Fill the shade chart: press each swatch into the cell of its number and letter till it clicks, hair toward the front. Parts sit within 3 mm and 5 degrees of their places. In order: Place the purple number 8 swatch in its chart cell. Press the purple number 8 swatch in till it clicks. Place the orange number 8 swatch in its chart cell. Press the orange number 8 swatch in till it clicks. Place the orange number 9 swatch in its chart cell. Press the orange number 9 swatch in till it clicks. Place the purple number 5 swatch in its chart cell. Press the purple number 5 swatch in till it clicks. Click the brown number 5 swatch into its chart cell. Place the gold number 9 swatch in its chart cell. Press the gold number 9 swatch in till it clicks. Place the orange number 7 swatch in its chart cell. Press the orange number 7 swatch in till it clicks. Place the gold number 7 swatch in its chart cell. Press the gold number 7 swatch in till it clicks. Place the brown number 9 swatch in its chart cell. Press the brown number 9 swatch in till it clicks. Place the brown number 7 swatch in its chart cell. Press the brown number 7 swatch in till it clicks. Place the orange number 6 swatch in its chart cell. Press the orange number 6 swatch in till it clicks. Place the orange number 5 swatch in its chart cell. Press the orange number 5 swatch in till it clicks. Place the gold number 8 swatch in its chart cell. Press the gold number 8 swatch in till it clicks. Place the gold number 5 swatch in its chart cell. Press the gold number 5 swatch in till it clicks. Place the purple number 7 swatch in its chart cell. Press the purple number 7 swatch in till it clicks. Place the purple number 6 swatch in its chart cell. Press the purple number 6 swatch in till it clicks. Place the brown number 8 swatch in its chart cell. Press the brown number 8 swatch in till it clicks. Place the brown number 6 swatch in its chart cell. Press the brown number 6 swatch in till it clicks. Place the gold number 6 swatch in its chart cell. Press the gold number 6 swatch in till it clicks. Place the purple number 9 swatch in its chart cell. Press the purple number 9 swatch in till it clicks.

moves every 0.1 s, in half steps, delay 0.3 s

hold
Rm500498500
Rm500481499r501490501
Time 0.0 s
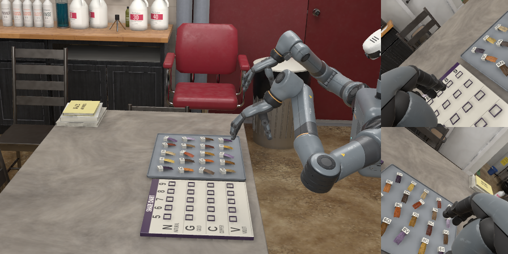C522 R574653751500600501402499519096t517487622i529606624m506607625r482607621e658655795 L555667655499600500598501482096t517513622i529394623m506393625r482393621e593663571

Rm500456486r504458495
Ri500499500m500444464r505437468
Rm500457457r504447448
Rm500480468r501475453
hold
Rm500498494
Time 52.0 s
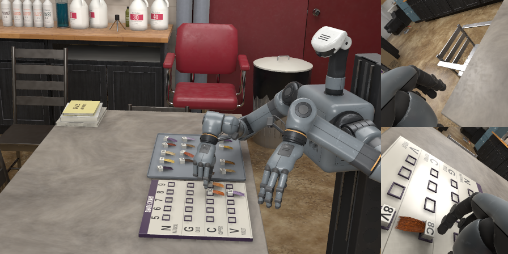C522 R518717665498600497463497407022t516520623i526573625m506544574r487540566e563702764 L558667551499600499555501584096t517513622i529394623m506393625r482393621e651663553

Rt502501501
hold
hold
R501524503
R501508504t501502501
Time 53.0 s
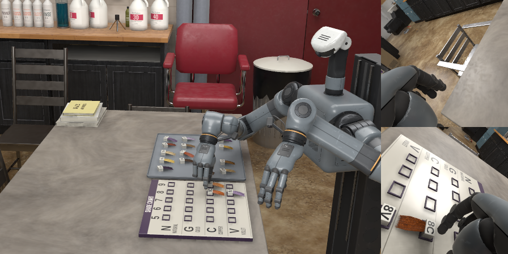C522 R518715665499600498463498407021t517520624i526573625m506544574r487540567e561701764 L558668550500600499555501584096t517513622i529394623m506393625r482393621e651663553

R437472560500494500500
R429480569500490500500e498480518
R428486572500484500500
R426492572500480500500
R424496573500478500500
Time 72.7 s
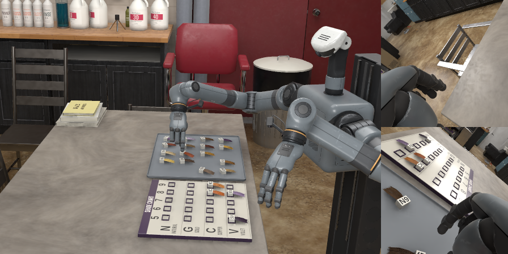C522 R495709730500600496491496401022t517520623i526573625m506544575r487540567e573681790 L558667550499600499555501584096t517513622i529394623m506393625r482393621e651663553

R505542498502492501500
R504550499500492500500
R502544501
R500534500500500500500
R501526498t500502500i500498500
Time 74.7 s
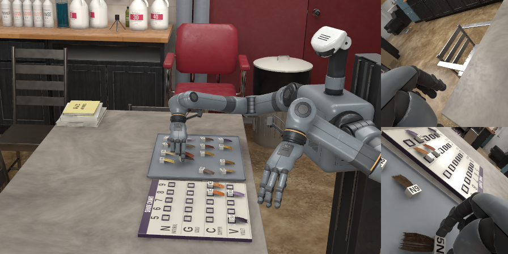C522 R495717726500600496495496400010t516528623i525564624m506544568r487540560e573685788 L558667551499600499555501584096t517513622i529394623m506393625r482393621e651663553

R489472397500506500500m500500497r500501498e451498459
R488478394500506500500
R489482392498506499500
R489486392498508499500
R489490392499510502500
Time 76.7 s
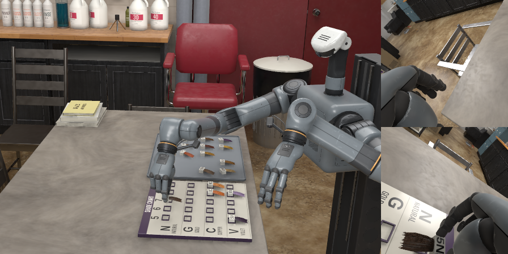C522 R483709615499600497467497406010t517528623i525564624m506545564r486543556e540677713 L558667550499600499555501584096t517513622i529394623m506393625r482393621e651663553

hold
hold
hold
R507522505500504500500
R510540508500506500500
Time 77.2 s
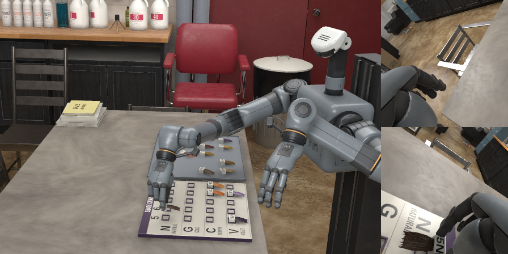C522 R482711612499600497466497406011t517528623i525564624m506545564r486543556e541676709 L558667550499600499555501584096t517513622i529394623m506393625r482393621e651663553

R506540506
R501528503
R500520500
R500512500t502508498i499492498
R500508500t501503500i500498500
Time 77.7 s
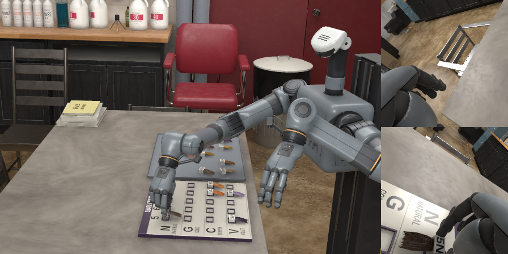C522 R483720613499600497464497407011t517528623i525564624m506545564r486543556e542681711 L558667550499600499555501584096t517513622i529394623m506393625r482393621e651663553

Rt500501500i500501500
R501502498t500499500i500502500e497494503
R501496498t500499500i500503500
R500480500t500498500i500503500
R499470497t501495500i501505500m500500502r500499502
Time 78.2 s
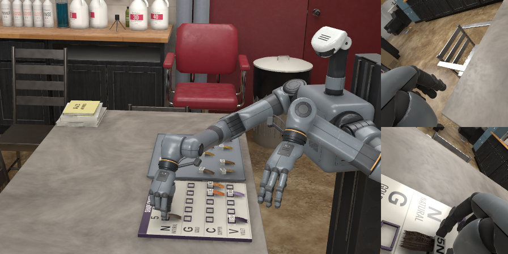C522 R483721613499600497464497407014t516525623i525565624m506545564r486543556e542681711 L558667550499600499555501584096t517513622i529394623m506393625r482393621e651663553

R489478477t501495500i501505500m500499506r500499505
R481492457m500500506r500499505
R485504463i500503501m500500506r500499505
R493510483m500500506r500499505
R497516497r500499504
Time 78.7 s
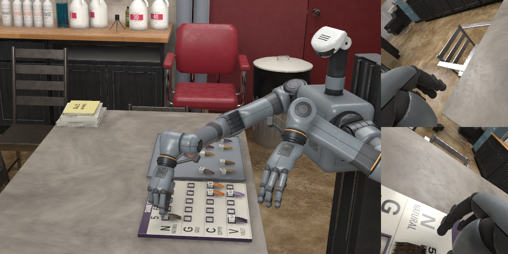C522 R481716609499600497464497407021t517520623i526571624m506544568r487542560e542676704 L558667551499600499555501584096t517513622i529394623m506393625r482393621e651663553

R497522501r500499503
R497530501m500500501
R496538501
Rt499500501r500500501
R495536502
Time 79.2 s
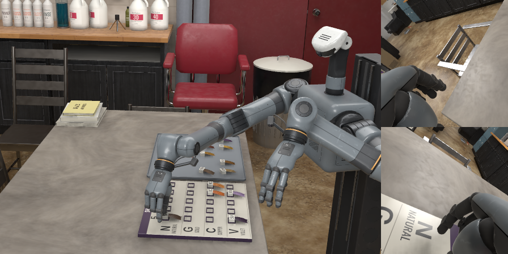C522 R481718606499600497464497407023t517519623i526573625m506544574r487540566e544674700 L559667551499600499555501584096t517513622i529394623m506393625r482393621e651663553

hold
hold
R495522502
R497506503
R497486501
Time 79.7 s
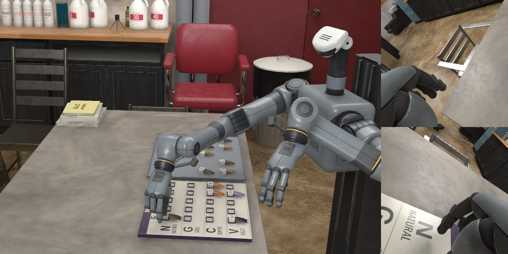C522 R481718606499600498464498407023t517519623i526573625m506544574r487540567e544673699 L559667551499600499555501584096t517513622i529394623m506393625r482393621e651663553

R498466506
R500454523
R501458547
R496470573
R496478590
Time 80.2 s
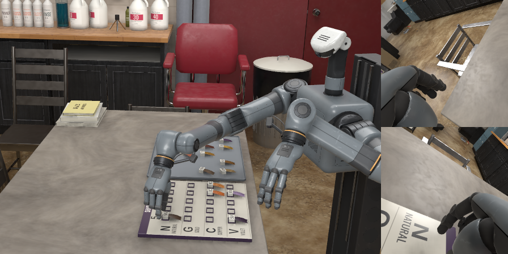C522 R480712608499600497464497407023t516519624i526573625m506544575r487540567e542673703 L558667550499600499555501584096t517513622i529394623m506393625r482393621e651663553

R497484601e488520595
R497488607501498498500
R496490609501496498500
R495492606
R495494606501496498500
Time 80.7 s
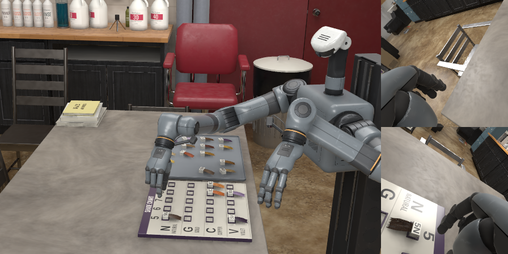C522 R479705632498600496464496407023t516520624i526573625m506544575r487540567e539679727 L558667550499600499555501584096t517513622i529394623m506393625r482393621e651663553

R494496608
R494498608501496498500
R494498608
R494500608501496498500
R495500606501496498500
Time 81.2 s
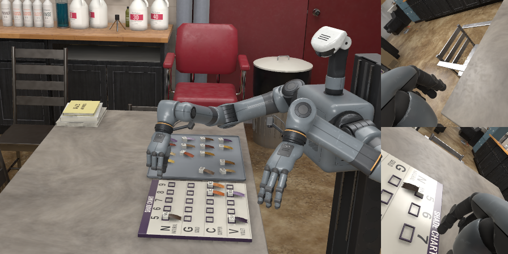C522 R478704661498600496467496406023t516519624i526573625m506544575r487540567e543682749 L558667550499600499555501584096t517513622i529394623m506393625r482393621e651663553

R495502606501496498500
R493502606
R492504607503496499500
R494504608
R493506606500496500500
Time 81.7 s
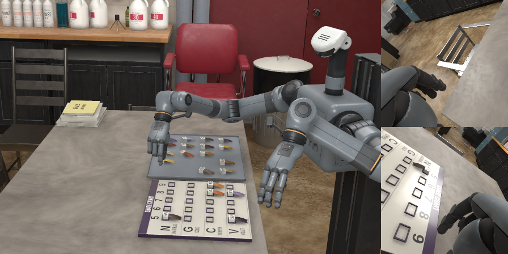C522 R476704694499600496470496405023t516519624i526573625m506544575r487540567e550683767 L558667550499600499555501584096t517513622i529394623m506393625r482393621e651663553

R493508604
R494510595500498500500
R494512583501498498500e520486528
R497512563
R497512545502498501500
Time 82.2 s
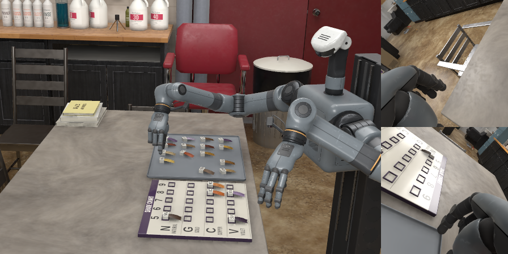C522 R475706719498600496473496404023t516519624i526573625m506544575r487540567e558681778 L558667550499600499555501584096t517513622i529394623m506393625r482393621e651663553

R498512529
R499510516
R500506506
hold
hold
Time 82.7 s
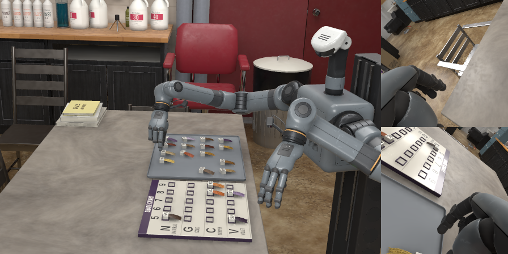C522 R475709731499600497474496403023t516519624i526573625m506544575r487540567e561679781 L558667550499600499555501584096t517513622i529394623m506393625r482393621e651663553

hold
R501522498
R503542499
R504550499
R502544501
R500534500
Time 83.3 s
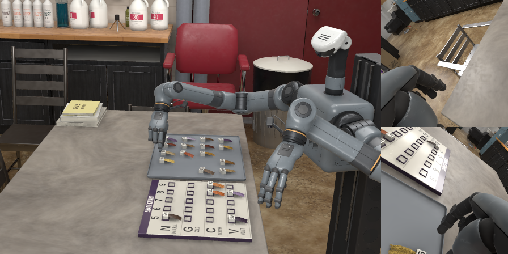C522 R475712730499600497474497403023t516520624i526573625m506544575r487540567e562681781 L558667550499600499555501584096t517513622i529394623m506393625r482393621e651663553

R500526500t501504500i500496500
R500518500t500510500i499490500
R500510500t500513500i499487500
R500504500t500506499i499495499r500500499
Rt501508497i499492497m500500498r500500497
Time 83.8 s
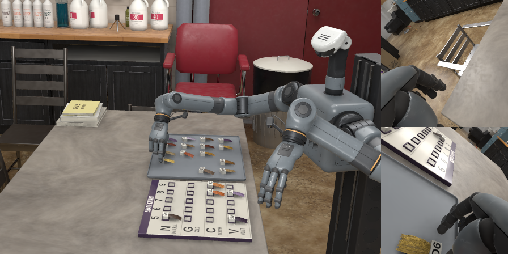C522 R475722730499600497474497403017t517523624i526569625m506544575r487540567e563684781 L558667550499600499555501584096t517513622i529394623m506393625r482393621e651663553

Rt502512496i499488495m500500497
Ri499489496r500500497
Rt502512497m500500497r500500497
Ri499489497m500500497r500500497
R500498500m500500497r500500497
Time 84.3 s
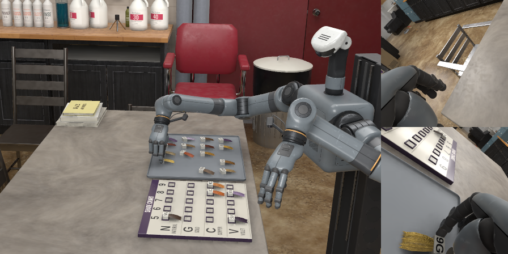C522 R475723731499600497474497403010t516528623i525564625m506544572r487540564e563685781 L558667550499600499555501584096t517513622i529394623m506393625r482393621e651663553

R501484498
R505468493m500500497r500500497
R512454477
R521448459
R533450437m500500497r500501498
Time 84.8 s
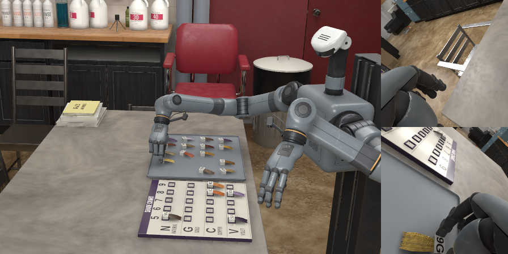C522 R475721730499600497474497403010t516528623i525565625m506544569r487540560e563684781 L558667550500600499555501584096t517513622i529394623m506393625r482393621e651663553

R540456421499502497500
R546468410499504497500
R548478406m500501499r500502499
R548488405500502500500
R548494405500504500500
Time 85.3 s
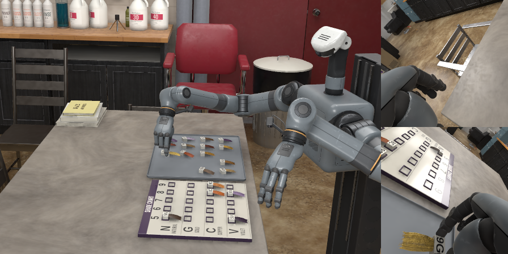C522 R484707712499600497472497404010t516528623i525565625m506544564r487541557e562683781 L558667550500600499555501584096t517513622i529394623m506393625r482393621e651662553

R548500405498504499500
R548506406498504499500
R542512417
R536516428500502500500
R528518444500504500500
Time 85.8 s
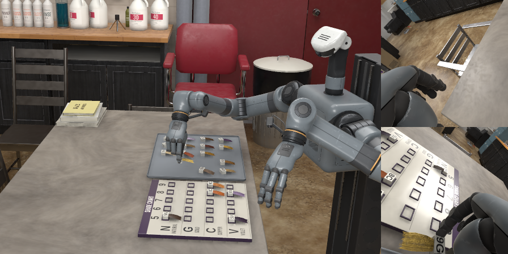C522 R495706688499600497469497405010t516528623i525565625m506545564r486543556e558686775 L558667550500600499555501584096t517513622i529394623m506393625r482393621e651662553

R520520460
R512518479
R505514491497500501500
hold
hold
